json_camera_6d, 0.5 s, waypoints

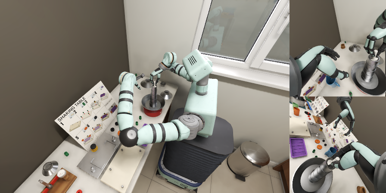R 71 -98 980, -3 84 54, -98 7 -17, 6, tips 12 29 104, 18 47 105, 3 46 106. L -52 -74 906, 45 45 78, 51 59 -63, 53, tips 13 -6 105, 18 -72 106, 3 -72 106. Base. Camera 898, 0 -73 -69
{"right": {"position": [0.071, -0.098, 0.980], "rotation": [0.183, 0.539, -0.822, -0.983, 0.072, -0.171], "gripper": 0.006, "thumb": [0.012, 0.029, 0.104], "index": [0.018, 0.047, 0.105], "middle": [0.003, 0.046, 0.106]}, "left": {"position": [-0.052, -0.074, 0.906], "rotation": [0.739, -0.673, -0.036, 0.506, 0.590, -0.629], "gripper": 0.053, "thumb": [0.013, -0.006, 0.105], "index": [0.018, -0.072, 0.106], "middle": [0.003, -0.072, 0.106]}, "base": [0.000, 0.000, 0.000]}

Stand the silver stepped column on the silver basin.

{"right": {"position": [0.071, -0.093, 0.985], "rotation": [0.176, 0.521, -0.835, -0.984, 0.097, -0.147], "gripper": 0.000, "thumb": [0.013, 0.034, 0.103], "index": [0.018, 0.043, 0.104], "middle": [0.004, 0.045, 0.104]}, "left": {"position": [-0.052, -0.074, 0.906], "rotation": [0.739, -0.673, -0.035, 0.506, 0.589, -0.630], "gripper": 0.053, "thumb": [0.013, -0.006, 0.105], "index": [0.018, -0.072, 0.106], "middle": [0.003, -0.072, 0.106]}, "base": [0.000, 0.000, 0.000]}
